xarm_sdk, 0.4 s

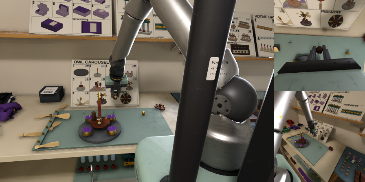R 571 253 926, 37 4 -93, 12 -99 1, 21. Camera -304 291 1295, 92 -17 -36, -16 -99 4
arm.set_servo_cartesian([570.5, 252.6, 926.5, 179.5, -22.1, 7.1])
arm.set_gripper_position(165)

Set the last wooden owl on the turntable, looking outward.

arm.set_servo_cartesian([527.9, 271.0, 928.7, 180.0, -21.8, 46.9])
arm.set_gripper_position(119)
